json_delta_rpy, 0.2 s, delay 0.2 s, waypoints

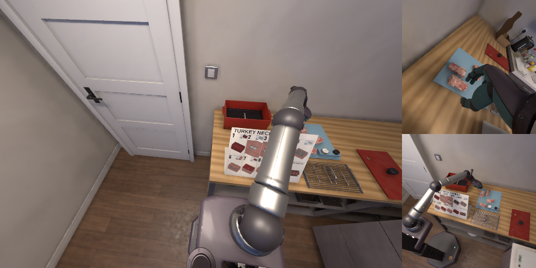R 707 -378 144, 6 1 -100, 2 -100 -1, 44, tips 15 18 124, 23 76 126, 6 76 125, -10 40 66, -21 39 60. Base. Camera 18 162 792, 60 8 -80, 13 -99 0

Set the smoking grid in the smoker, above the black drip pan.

{"arm": {"position": {"x": -84.3, "y": -90.3, "z": -18.4}, "rotation": {"roll": -0.3, "pitch": 1.0, "yaw": 0.3}, "thumb": {"thumb_x": 0.1, "thumb_y": 0.0, "thumb_z": 0.0}, "index": {"index_x": 0.0, "index_y": 0.1, "index_z": 0.0}, "middle": {"middle_x": 0.0, "middle_y": 0.1, "middle_z": 0.0}, "ring": {"ring_x": -0.1, "ring_y": 0.9, "ring_z": -0.6}, "little": {"little_x": 0.2, "little_y": 0.0, "little_z": 0.1}}, "base": {"forward": 0.0, "left": 0.3, "turn_left": 0.0}}
